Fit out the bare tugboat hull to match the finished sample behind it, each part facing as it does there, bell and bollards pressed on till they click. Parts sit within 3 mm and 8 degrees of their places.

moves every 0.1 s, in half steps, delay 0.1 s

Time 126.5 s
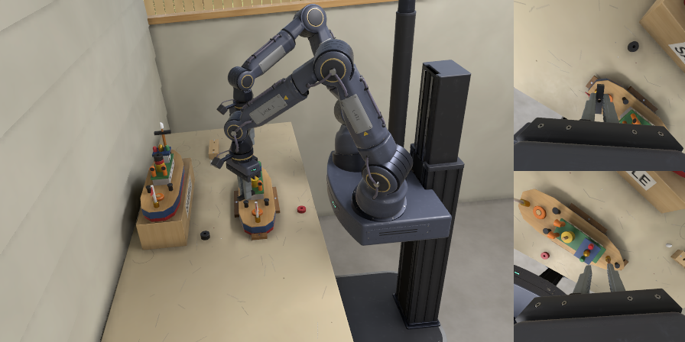C531 R475680605500600500435500576028e536590641 L475690536500600499441500581012e539588519

R485490609502544500500 L504466598500522500500
R483494611500544500500 L504468602502522500500
R483498609500544500500 L506474602502522500500
R483500609502546500500 L504478604500522500500
R483502609502546502500 L504482604500524500500
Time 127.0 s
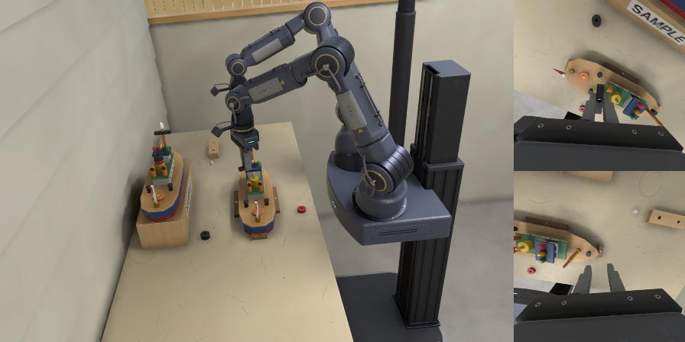C531 R470679634501600499471501596028e541590647 L476681563500600500459500591012e539588529

R484506605500542502500 L506486602500524500500
R487508594500538500500 L506488604502522500500
R489510578502532500500 L504492604502522500500
R493512555502522500500 L504496602500522500500
R496512535500512502500 L506500600500522502500
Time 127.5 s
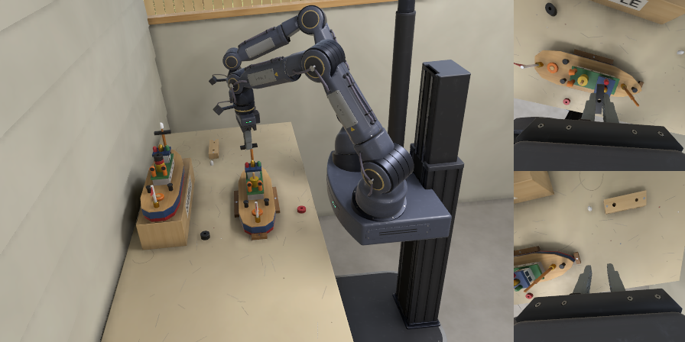C531 R466681659500600500506500600028e539592651 L477678592500600499479501598012e535594543

R500508514 L506504588502520502500
L505508572502516500500
R502498498502500500500 L504512552502510500500
L504512532500506500500
L502506514
